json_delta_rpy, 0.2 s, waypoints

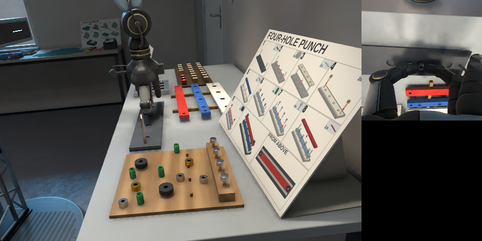R 605 40 33, 0 6 -100, -9 99 5, 10, tips 0 -19 158, 30 118 163, 0 14 160, -30 118 163. Base. Camera 768 -801 360, -7 91 -40, 100 4 -8

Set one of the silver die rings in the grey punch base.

{"arm": {"position": {"x": 0.1, "y": -0.3, "z": 20.5}, "rotation": {"roll": -0.2, "pitch": 0.0, "yaw": 0.6}, "grip": 0.00, "thumb": {"thumb_x": 0.0, "thumb_y": 2.6, "thumb_z": -1.2}, "index": {"index_x": 0.0, "index_y": -0.2, "index_z": 0.3}, "middle": {"middle_x": 0.0, "middle_y": -3.2, "middle_z": -1.6}, "ring": {"ring_x": 0.0, "ring_y": -0.2, "ring_z": 0.3}}}
